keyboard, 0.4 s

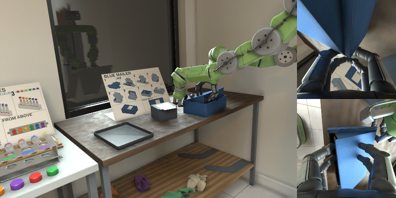R 312 315 1264, -22 95 21, -69 -31 65, 57, tips 18 -36 146, 18 37 146, -18 37 146, -18 -36 147. L 178 372 1348, 8 78 62, -61 53 -58, 0, tips 18 9 143, 18 -1 143, -18 -5 142, -18 4 143. Base. Camera 426, -2 24 97, 100 7 0

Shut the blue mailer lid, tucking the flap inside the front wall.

R> d6 f7 s6 k3 l3 z23 thumb 0 -8 0 index 0 12 0 middle 0 12 0 ring 0 -8 0 L> thumb 0 18 12 index 0 -23 20 middle 0 -24 19 ring 0 24 19
